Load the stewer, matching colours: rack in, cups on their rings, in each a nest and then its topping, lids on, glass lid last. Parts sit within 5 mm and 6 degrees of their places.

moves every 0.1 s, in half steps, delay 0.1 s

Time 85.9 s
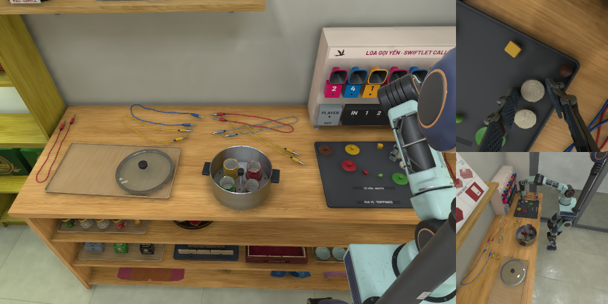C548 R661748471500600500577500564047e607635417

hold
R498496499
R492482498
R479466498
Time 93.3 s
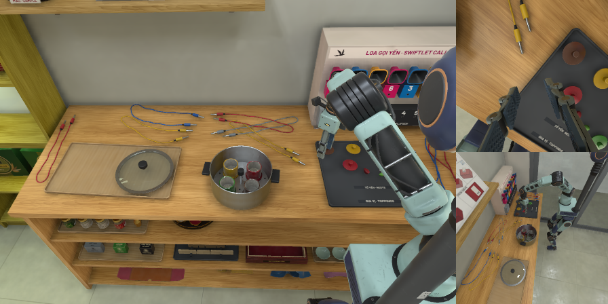C548 R584723454500600500560500580046e562608379

R610512504500492500500e546498538
R609514505500492500500e547502539
R609514505501492498500e549504540
R608514503499492497500e552506539
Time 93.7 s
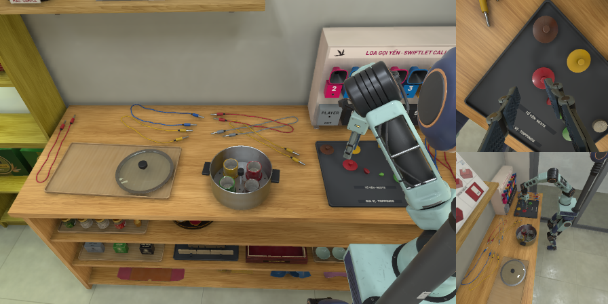C548 R608725455499600500555500584046e572608388

R612512504499492497500e555510541
R612512504501492498500e558512540
R610512504501492498500e562514538
R610512504501492498500e564516537
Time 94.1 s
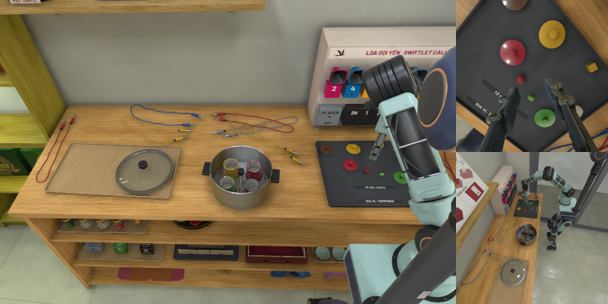C548 R632728456500600500549500587046e584610397

R609514505500492500500e567520536
R605512505500492500500e566522533
R597512504501494498500e560522528
R577508503501496498500
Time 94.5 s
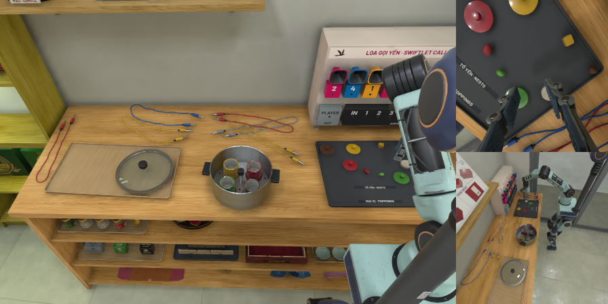C548 R655731457500600499544501590046e599614405

R550504503501496498500
R524502501
hold
hold
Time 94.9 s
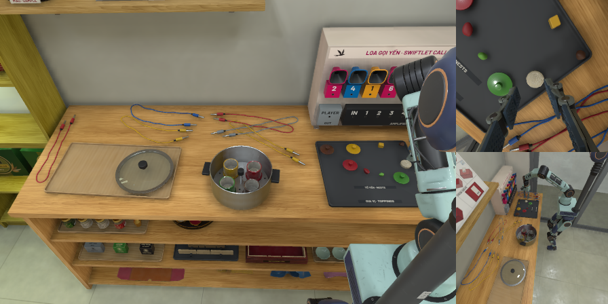C548 R664732458500600500542500591046e607617408

hold
R501516503500496500505
R504534504500492500500
R508552506500490500500
